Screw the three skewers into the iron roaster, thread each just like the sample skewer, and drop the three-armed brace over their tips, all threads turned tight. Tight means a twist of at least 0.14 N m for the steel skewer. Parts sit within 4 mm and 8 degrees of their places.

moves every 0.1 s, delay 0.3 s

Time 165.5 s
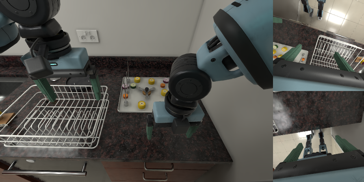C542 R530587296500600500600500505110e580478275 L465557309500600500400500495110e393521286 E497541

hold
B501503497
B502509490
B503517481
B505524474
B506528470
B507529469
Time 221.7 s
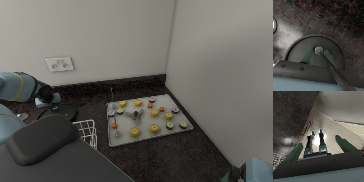C534 R567588266501600501582500443110e593479217 L377632393484593533588499547038e387536312 E535534

L499466498
L498455498
L499450499
L500447500
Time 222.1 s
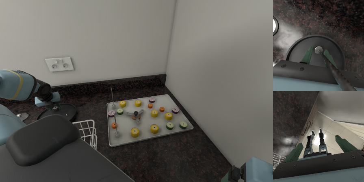C534 R567588266501600501582500443110e593479217 L377624393484593533589499546038e387530310 E535534

L500447500e503474487
L500447499e503476487
L502449499499499500500e504480489
L508455501499495499500e507482495
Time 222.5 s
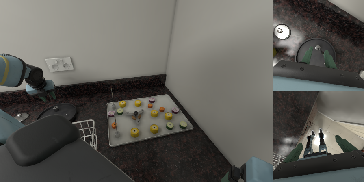C534 R567588266501600501582500443110e593479217 L376604393484593533589499546038e388518304 E535534

L517467502498489499500
L532481504496480498500
L545496505495473496500
L551502506495470495500e532489529
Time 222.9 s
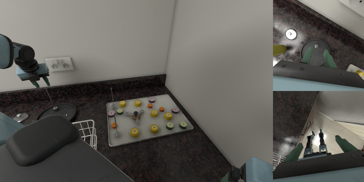C534 R567588266501600501582500443110e593479217 L380582393482594530584499554038e391509302 E535534

L552502505496468495500
L553501505497467495500
L554502505497467494500
L555503505498466493500e537497523
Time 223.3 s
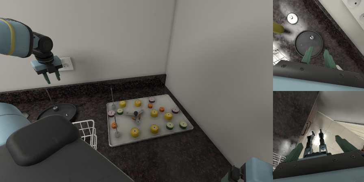C534 R567588266501600501582500443110e593479217 L401581395478596515553499585038e404505313 E535534

L555503505499466493500e532501521
L555501505499467493500e521509519
Re502500499 L554500505500466493500e517511516
L554503505501466494500e518511515
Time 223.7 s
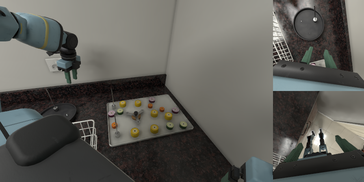C534 R567588266501600501582500443110e593479217 L425582397483599502504499600038e420504324 E535534

L555500506503466494500e514510511
L553503505503466494500e513513512
L549503505503469494500e512511510
L539508504503475496500e513507508
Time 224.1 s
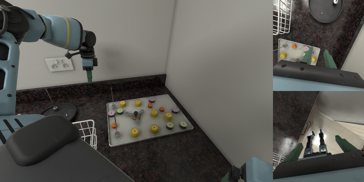C534 R567588266501600501582500443110e594480217 L449582400493600497454499589038e428509331 E535534

L528514503503482497500e509508507
L515517501501491498500e501511506
L505515501500497499500e499510504
L501509501
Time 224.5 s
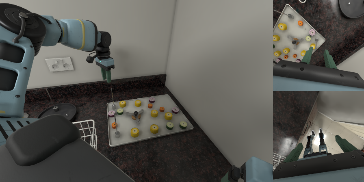C534 R567588266501600501582500443110e593480217 L467585402500600501424500565038e433513335 E535534

L500502500
L500501499
hold
hold
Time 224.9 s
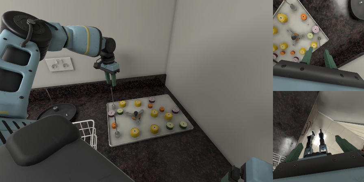C534 R567588266501600501582500443110e594480217 L468590402501600501422500563038e433516336 E535534

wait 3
L500501500
L500503500
L499505500
L499504500
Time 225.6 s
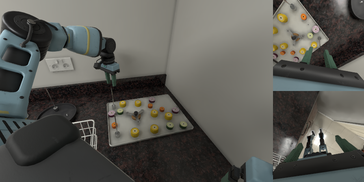C534 R567588266501600501582500443110e594480217 L468590402501600501422500563038e433516336 E535534

L500502500
hold
hold
hold
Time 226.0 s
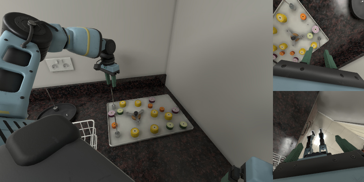C534 R567588266501600501582500443110e594480217 L468591402501600500422500563038e433516336 E535534

L497514500500500500484
L495528500
L496538500
L499539501
L500533500
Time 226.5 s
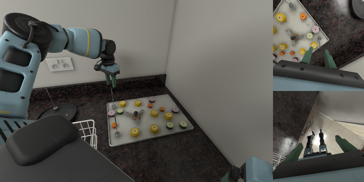C534 R567588266501600501582500443110e594480217 L467596402501600500422500563028e432519337 E535534

L500522500
L500510500
L500503500
hold
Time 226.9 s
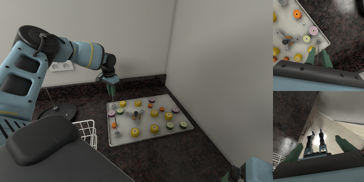C534 R567588266501600501582500443110e593480217 L466611402501600500423500563022e433525340 E535534

hold
L500500500500500500478
hold
hold
hold
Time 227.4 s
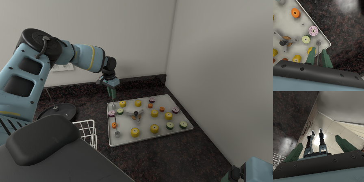C534 R567588266501600501582500443110e594480217 L467612402501600501423500563022e433525340 E535534

hold
hold
hold
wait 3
L500500499
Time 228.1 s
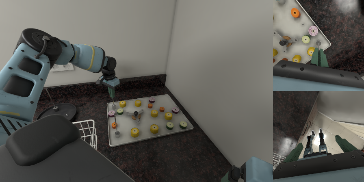C534 R567588266501600501582500443110e594480217 L466612402501600501423500563004e433525340 E535534

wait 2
L499488499
L498476499500498500500
L493470498500494500500
L486471496500489500500
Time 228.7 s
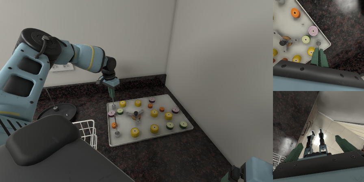C534 R567588266501600501582500443110e594480217 L466610402501600501423500563004e433524339 E535534

L472481493500478500500e480486488
L460492491499468500500e474489485
L453497489499462500500e470493484
L450497488500460500500e468495482
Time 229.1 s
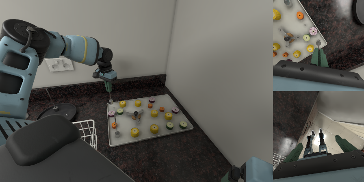C534 R567588266501600501582500443110e593480217 L457599399501600501409500541004e426518335 E535534

L449498488500460500500e469496481
L450498488499460500500e473497481
L450498488499459500500e475497480
L450496489500459500500e478495481
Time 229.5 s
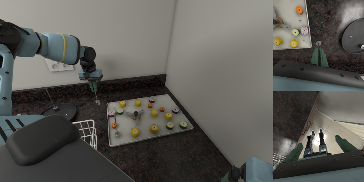C534 R567588266501600501582500443110e594480217 L438598395501600501401501490004e412515327 E535534

L449499488499459501500e483494483
L450496489500460501500e487492483
L452499488499461500500e490494486
L457500490500465500500e492495489
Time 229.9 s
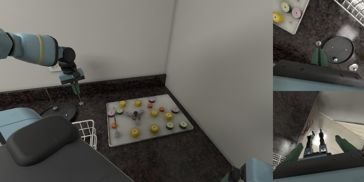C534 R567588266501600501582500443110e594480217 L414597389501600501431501428004e403514318 E535534

L467505493500473500500e495499495
L478513494499482501500
L488518497499491501500
L496515500500497500500
